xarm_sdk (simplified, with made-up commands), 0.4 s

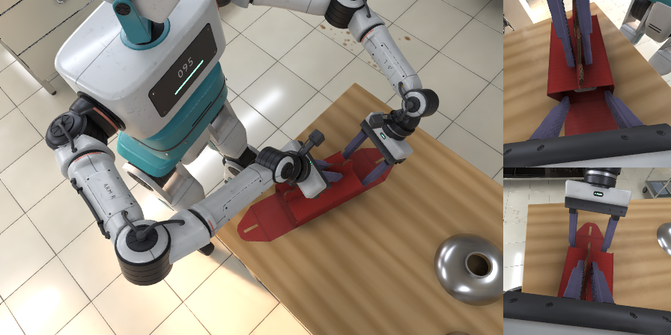R 476 63 91, 28 50 -82, 88 -48 1, 16. L 505 115 24, -28 -52 -81, -88 48 0, 78. Base. Camera 633 -328 1063, -32 28 -91, 82 56 -12
right.set_servo_cartesian([476.2, 63.5, 90.7, 179.4, -35.2, 61.5])
right.set_gripper_position(109)
left.set_servo_cartesian([504.7, 115.3, 24.1, -179.8, -36.2, -119.1])
left.set_gripper_position(517)
base.move(0.0, 0.0, 0.0)

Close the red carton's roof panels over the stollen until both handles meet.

right.set_servo_cartesian([476.2, 63.4, 90.6, 179.5, -35.2, 61.5])
right.set_gripper_position(106)
left.set_servo_cartesian([505.3, 115.1, 24.1, -179.7, -36.3, -119.2])
